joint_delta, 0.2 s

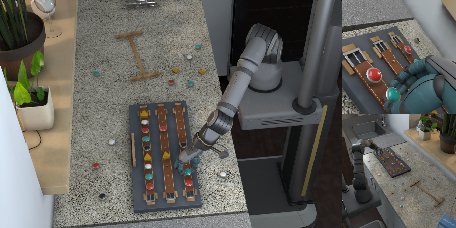R joints -69 38 -14 81 -30 40 70, 404 439 46, 0 0 -100, 99 17 0, 18, tips 12 24 104, 20 55 105, 5 55 104. Torso joints 579. Base. Camera 526 1553 1481, -5 -69 -72, -100 9 -3

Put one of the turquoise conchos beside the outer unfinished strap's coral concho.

R500499499505499496502485t501512497i499494499m500495498 B500500500
